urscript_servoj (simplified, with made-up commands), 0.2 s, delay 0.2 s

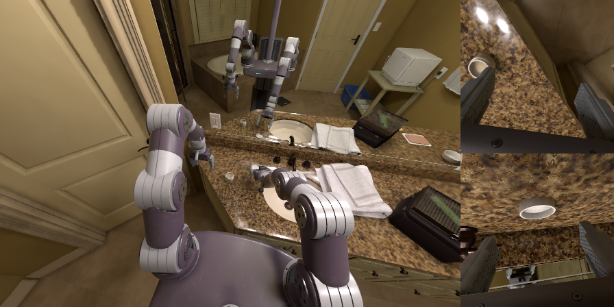R joints -14 51 65 38 0 -24 -1, 617 -45 941, 74 19 -64, -26 97 -1, 94. L joints 10 36 12 97 0 35 -10, 474 265 1094, 0 0 -100, 0 100 0, 94. Torso joints 889. Camera 19 17 1762, 64 14 -76, 21 -98 0
right: servoj([-0.2521, 0.8847, 1.1330, 0.6642, -0.0002, -0.4155, -0.0107])
right: rq_move(0)
left: servoj([0.1824, 0.6338, 0.2084, 1.6855, 0.0006, 0.6145, -0.1827])
left: rq_move(0)
set_torso([0.889])

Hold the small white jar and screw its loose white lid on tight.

right: servoj([-0.2502, 1.1806, 0.9101, 0.4866, -0.0036, -0.3107, -0.0090])
right: rq_move(54)
left: servoj([0.1821, 0.6329, 0.2087, 1.6860, 0.0005, 0.6139, -0.1826])
